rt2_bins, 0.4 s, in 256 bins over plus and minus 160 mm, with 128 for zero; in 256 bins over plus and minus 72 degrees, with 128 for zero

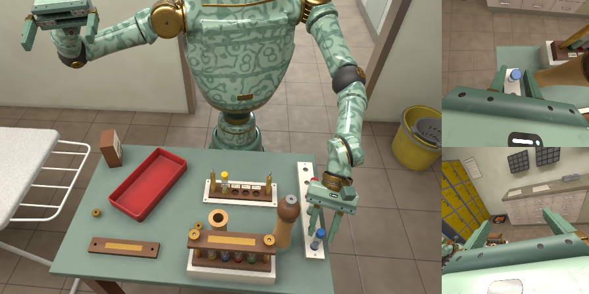R 415 -445 510, 99 -1 -13, -1 -100 -2, 110. L 718 65 99, 57 -33 -75, -50 -87 1, 36. Base. Camera 1015 -212 808, -66 9 -75, 16 99 -3

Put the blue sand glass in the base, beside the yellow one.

0 128 128 128 128 128 128 0 128 127 128 128 128 128 220 128 128 128
